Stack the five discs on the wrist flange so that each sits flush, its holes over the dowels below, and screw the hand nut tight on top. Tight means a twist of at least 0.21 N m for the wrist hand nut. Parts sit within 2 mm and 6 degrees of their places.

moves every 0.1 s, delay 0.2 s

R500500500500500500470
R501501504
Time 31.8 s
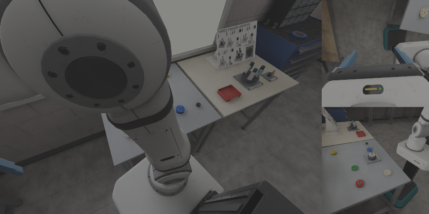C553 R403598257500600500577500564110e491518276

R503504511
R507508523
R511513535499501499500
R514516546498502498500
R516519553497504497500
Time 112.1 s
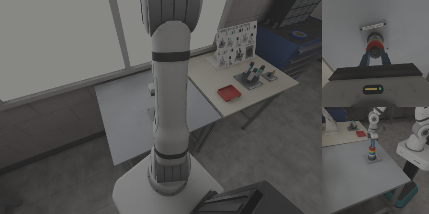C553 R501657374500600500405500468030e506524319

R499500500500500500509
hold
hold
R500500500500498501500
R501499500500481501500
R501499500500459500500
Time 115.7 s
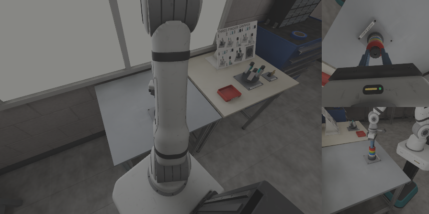C553 R501657374500600500402500519031e506525319

R499500500500519500500
R499500500500541500500
R499500501500556500500
R499500501500560500500
R499500501500560500500
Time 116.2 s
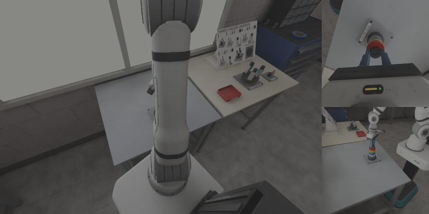C553 R501657374500600500420500560030e506525319

R500500501500560500500
R500500501500560500500
R500500501500560500500
R500500501500560500500
R500500501500560500500
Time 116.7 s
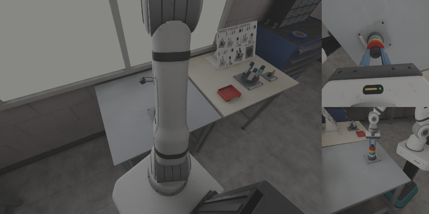C553 R501657374499600500510500600030e507524319

R500500501499561500500
R500500501499561500500
R500500501499560500500
R500500501499560500500
R500500501499560500500
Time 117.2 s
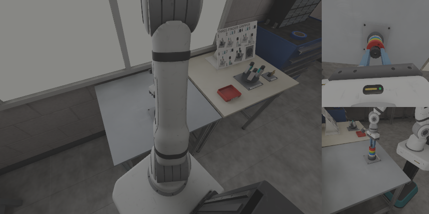C553 R501657374499600501590500543030e507524319

R500500500499560500500
R500500500499560500500
R500500500499560500500
R500500500499560500500
R500500500499560500500
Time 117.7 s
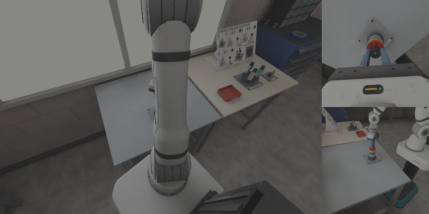C553 R501657374500600500588501453030e506524319

R500500500499560500500
R500500500499559500500
R500500500499559500500
R500500500499559500500
R500500500499559500500
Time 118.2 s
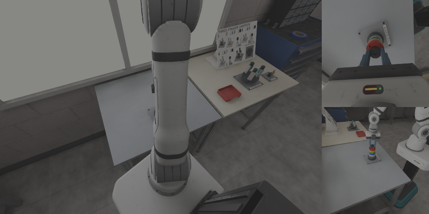C553 R501657374500600501506501400030e506524319

R500500500499559500500
R500500500499560500500
R500500500500558501500
R499500500500541501500
R499500500500519501500
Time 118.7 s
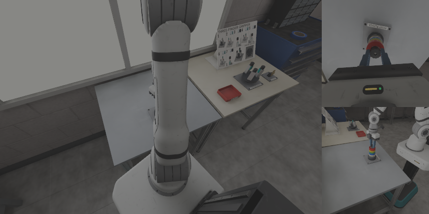C553 R501658374500600501412500452030e506524319

hold
hold
R499500500500500501510
R499500500500500501509
hold
R500500500
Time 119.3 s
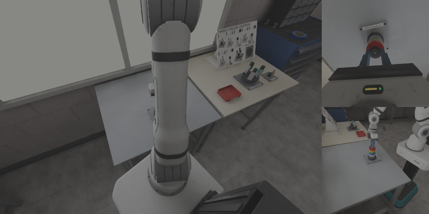C553 R501658374500600500405500467030e506524319

R501500500500498500500
R500500500500481500500
R500500500500459500500
R500500500500444500500
R501500500500440500500
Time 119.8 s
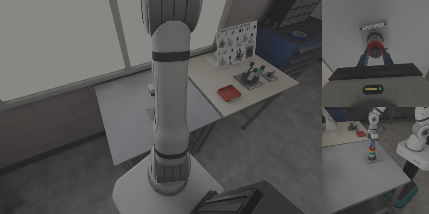C553 R501658374499600500409500459039e506525319

R500499500500440500500
R500499500500440500500
R500500500500439500500
R500500500500439500500
R500500500500440500500
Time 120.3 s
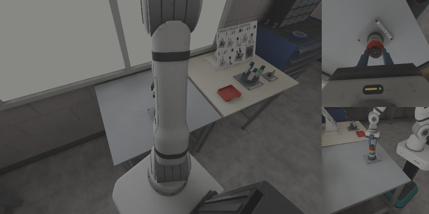C553 R501657374500600500496500400039e506525319

R500500500500440500500
R500500500500440501500
R500500500500439501500
R501500500500440500500
R501500500500440500500
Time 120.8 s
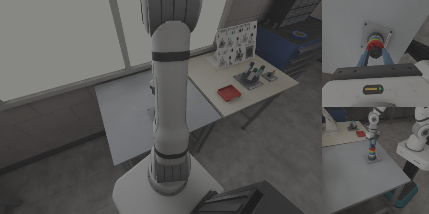C553 R501658374500600500578500438039e506525319

R500500500500440500500
R500499500500439500500
R500499500501439500500
R500500500501440500500
R500500500500440500500
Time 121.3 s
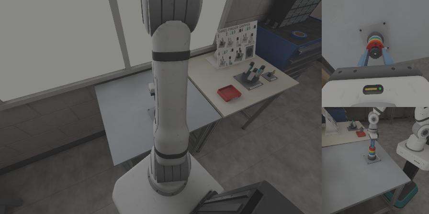C553 R501658374500600500588500547039e507525319

R500500500500441500478
R500500500500458500500
R500500500500481500500
hold
hold
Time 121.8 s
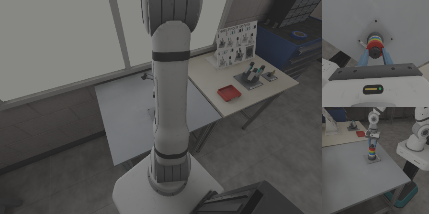C553 R501658374500600500520500598032e506525319

hold
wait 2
R500500501500524500500
R500500501500549500500
R500500501500562500500
R500500501500563500500
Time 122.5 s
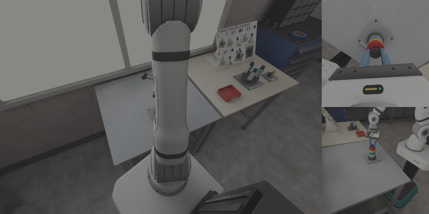C553 R501658374499600500548500588030e506525320

R500500501500564500500
R500500501500564500500
R500500500500564500500
R500500500499564500500
R500500500499564500500
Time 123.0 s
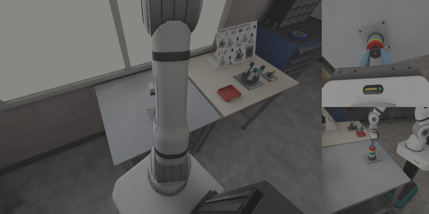C553 R501658374499600500600501509030e507525320

R500500500499561500500
R500500500499549500500
R500500500499537500500
R500500500499531500500
R500500500499530500500
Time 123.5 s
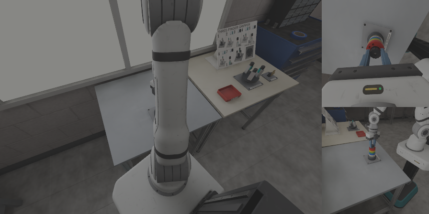C553 R501658374499600501559501419030e507525319

R500500500499529500500
R500500500499527500500
R500500500499519500500
hold
hold
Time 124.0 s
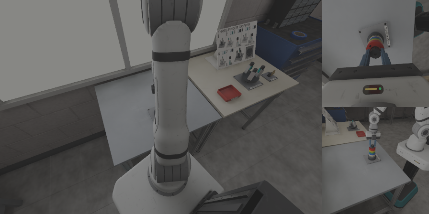C553 R501658374499600501519501402030e507524319

hold
R500500500499501500520
hold
hold
hold
hold
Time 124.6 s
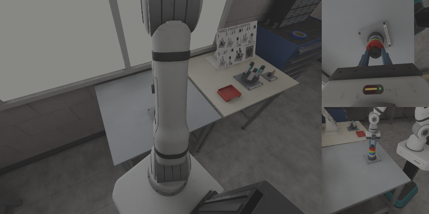C553 R501658374499600501517501401044e506525319

hold
R500496500500500500540
R500491500500500500540
R500482500500500500540
R500473500500500500540
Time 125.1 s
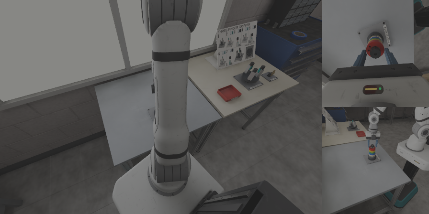C553 R501657374499600500517500401059e507524319

R500463500500500500533
R500457500
R500457500
R500460501
R500468500
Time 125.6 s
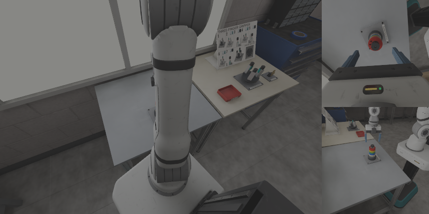C553 R501640374499600500517501401109e508519304

R500476500
R500486500
hold
hold
hold
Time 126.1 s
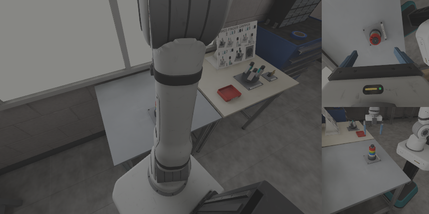C553 R501628374499600500517500401110e508518297

R500500500
hold
hold
hold
hold
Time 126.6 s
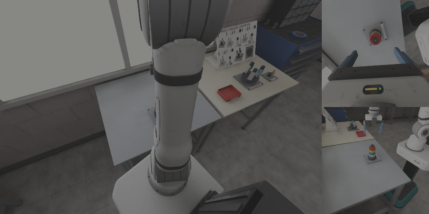C553 R501628374499600500517500401110e508518297

hold
hold
hold
hold
hold
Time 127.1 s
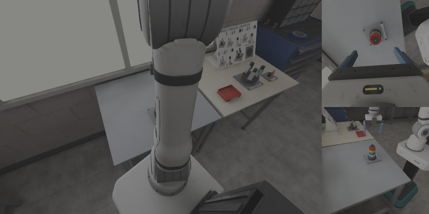C553 R501628374499600500517500401110e508518297

done
